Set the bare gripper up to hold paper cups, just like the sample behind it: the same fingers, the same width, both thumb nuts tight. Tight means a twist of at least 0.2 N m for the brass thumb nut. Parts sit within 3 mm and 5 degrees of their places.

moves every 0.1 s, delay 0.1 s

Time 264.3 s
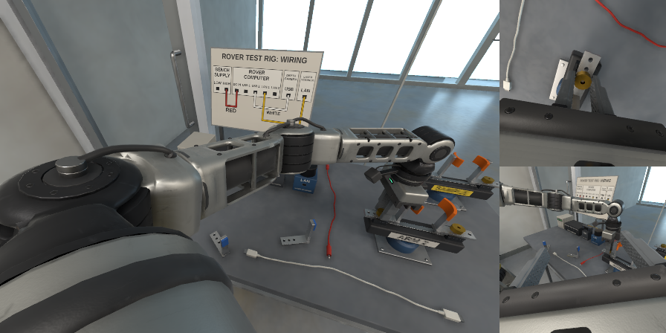C538 R597545252452507588585480548110e586574151 L590606335500600500517500599024e519549328 E552538

L500500501500532500500
L500500500500547500500
L500500500500553500500e500496501
L500500500500554500500
L500500500500553500500
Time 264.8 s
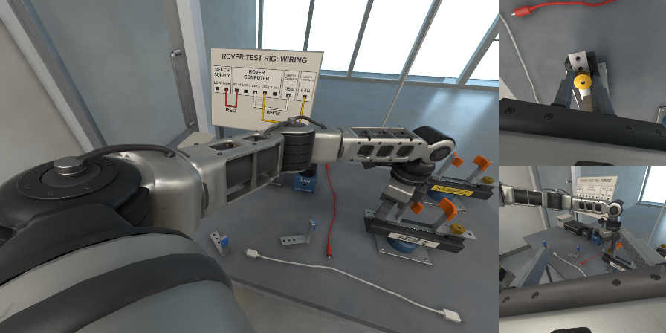C538 R597545252452507588585480548110e586573151 L590606335500600500576500565025e519548328 E552538

L500500500500552500500
L500500500499553500500e500496501
L500500500499553500500
L500500500500553500500
L499500500500552500500
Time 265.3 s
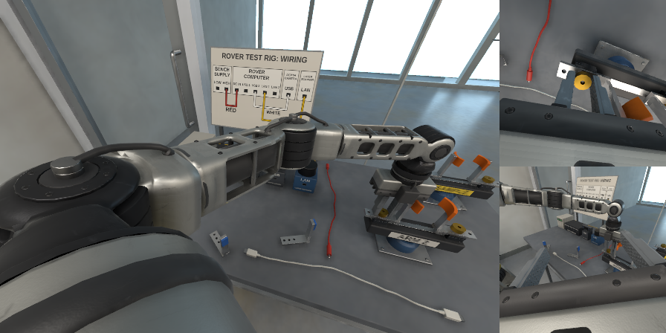C538 R597545252452507588585480548110e586573151 L590606335500600500596500472024e519546329 E552538

L499500500500553500500
L499500500500541500500
L500500500500520500500
hold
hold
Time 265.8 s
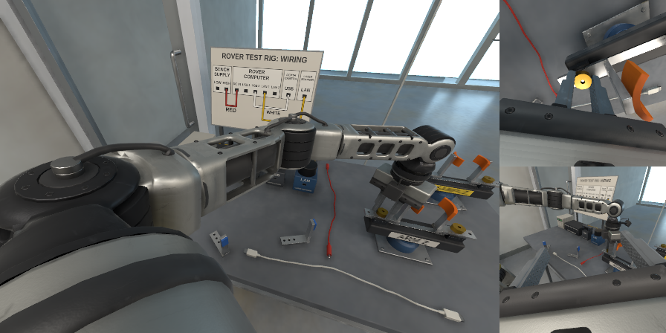C538 R597545252452507588585480548110e586573151 L590606335500600500558500418024e519546329 E552538

L500500501500500500512
hold
hold
hold
L500498499
L500489499
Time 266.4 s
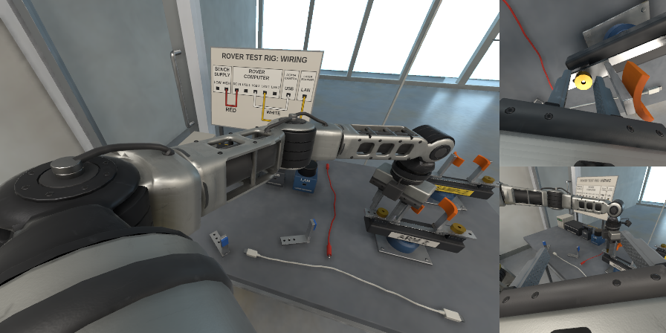C538 R597545252452507588585480548110e586573151 L590606335500600500558500418036e519546329 E552538

L499480500e498488504
L493480499501503500500e492486510
L485486498501508500500e484493515
L472499496502515501500e472501521
L462509495504521501500
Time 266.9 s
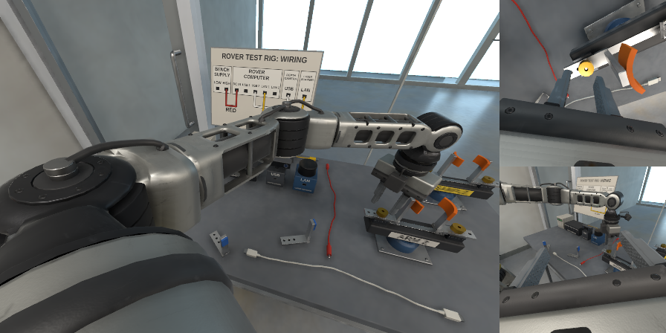C538 R597545252452507588585480548110e586573151 L587598334500600501553501415036e515542333 E552538

L461510496506519498500
L466502499508512494500
L473487503513502487500
L480471506516493479500
L487460508516487474500
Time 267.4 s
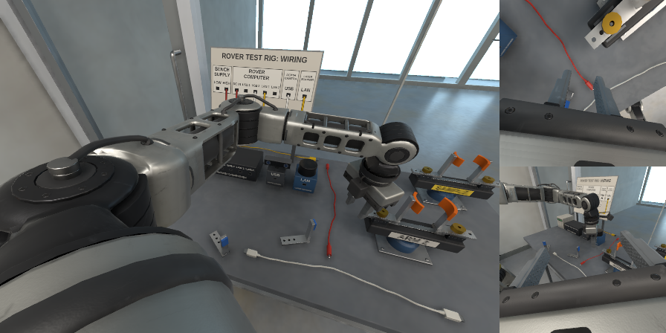C538 R597545251452507588585480548110e586573151 L569598334512598516532512406036e493542345 E552538

L493456509514484471500
L497456509511484470500
L499458508508485472500
L500468507505489478500
L501479505503493485500
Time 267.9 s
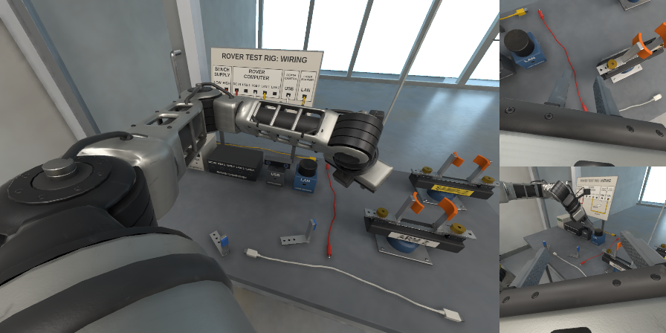C538 R597545251452507588585480548110e586573151 L564575338550573546562507422036e475539350 E552538

L500490502502496493500
hold
L501500500500500500500
hold
hold
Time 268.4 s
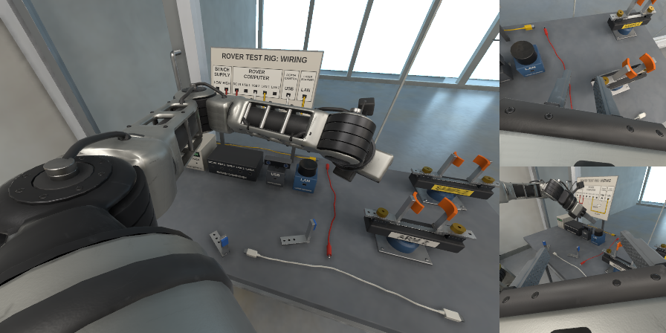C538 R597545252452507588585480548110e586573151 L565569340556564552568500427036e473539350 E552538

hold
hold
hold
hold
hold
